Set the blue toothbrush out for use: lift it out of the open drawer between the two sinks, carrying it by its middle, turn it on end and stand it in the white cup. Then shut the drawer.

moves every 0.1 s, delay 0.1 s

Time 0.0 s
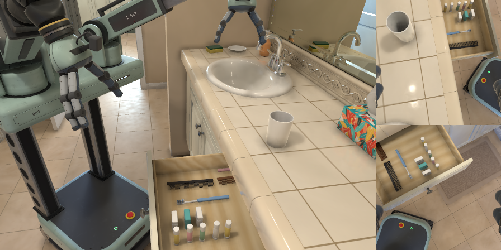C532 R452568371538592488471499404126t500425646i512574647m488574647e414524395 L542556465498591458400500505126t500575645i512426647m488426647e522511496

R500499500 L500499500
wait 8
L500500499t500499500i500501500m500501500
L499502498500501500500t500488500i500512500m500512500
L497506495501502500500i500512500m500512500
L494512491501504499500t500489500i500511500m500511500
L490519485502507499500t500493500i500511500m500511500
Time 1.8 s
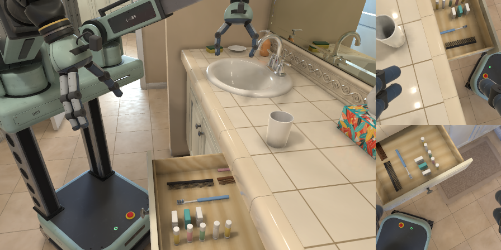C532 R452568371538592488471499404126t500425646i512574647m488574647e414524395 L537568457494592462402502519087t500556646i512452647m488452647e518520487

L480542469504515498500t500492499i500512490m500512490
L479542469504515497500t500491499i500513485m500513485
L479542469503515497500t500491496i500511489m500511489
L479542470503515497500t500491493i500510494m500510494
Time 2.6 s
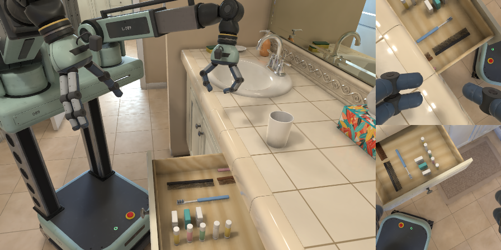C532 R452568371538592488471499404126t500425646i512574647m488574647e414524395 L524595437489595473414504551037t500531631i512477631m488477631e509542466

L478542470503515497500t500494499i500502500m500502500
L479542470503515497500t500495500
L479543470503515497500t500495500
L480543471503515497500t500494498i500503499m500503499
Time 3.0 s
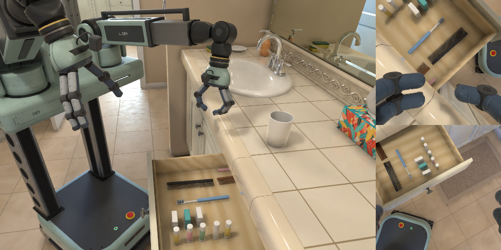C532 R452568371538592488471499404126t500425646i512574647m488574647e414524395 L517609428488597478424505564028t500524630i512479631m488479631e504552455

L481544471503515497500t500499499i500502499m500502499
L483545472503515497500t500496498i500504498m500504498
L486546472504514497500t500501501i500499501m500499501
L488547473504514497500i500498501m500498501
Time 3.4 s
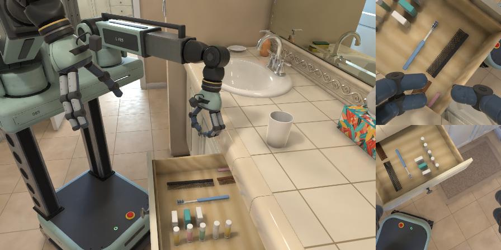C532 R452568371538592488471499404126t500425646i512574647m488574647e414524395 L511624419487598484435504576022t500520628i512481629m488481629e500564445

L491548473503514497500
L493549474503514496500
L497550475503513496500
L499550476503513497500
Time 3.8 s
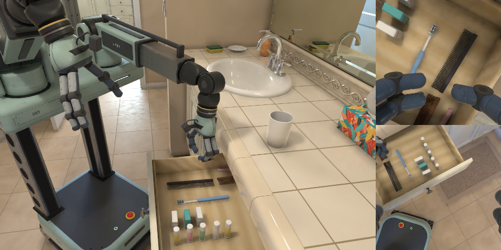C532 R452568371538592488471499404126t500425646i512574647m488574647e414524395 L509640410489599490448503585026t500522629i512479630m488479630e498577434

L503550477503513498500
L505550479503512498500
L506548482502511499500
L506544485501509499500
